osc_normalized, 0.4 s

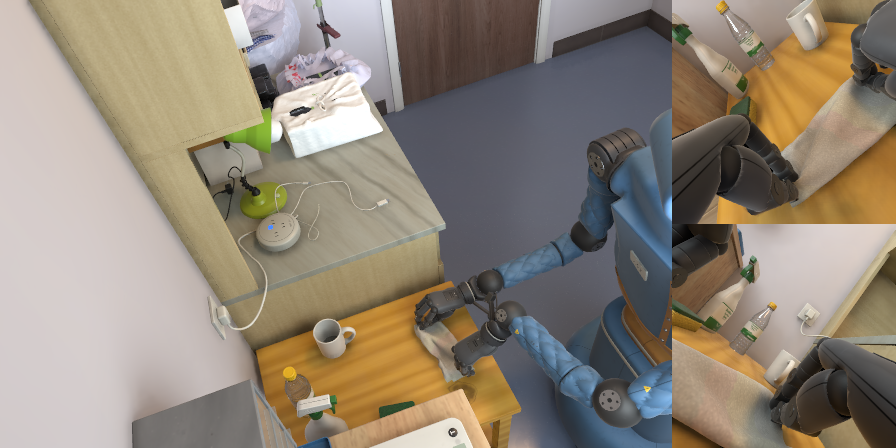R 640 -264 529, 71 0 -71, 71 0 71, 0, tips 16 40 124, 24 48 124, 6 50 126, -13 48 121. L 579 -108 535, 1 0 -100, -100 -3 -1, 0, tips 16 -37 125, 24 -51 125, 6 -48 125, -13 -48 121. Camera 857 520 1914, -5 -67 -74, -94 28 -19

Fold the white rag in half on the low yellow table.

[0.000, 0.000, 0.000, 0.000, 0.000, 0.000, 1.00, 0.000, 0.000, 0.000, 0.000, 0.000, 0.000, 0.000, 0.000, 0.000, 0.000, 0.000, 0.000, -0.098, -0.011, -0.006, 0.016, -0.091, 0.013, 1.00, 0.000, 0.000, 0.000, 0.000, 0.000, 0.000, 0.000, 0.000, 0.000, 0.000, 0.000, 0.000]
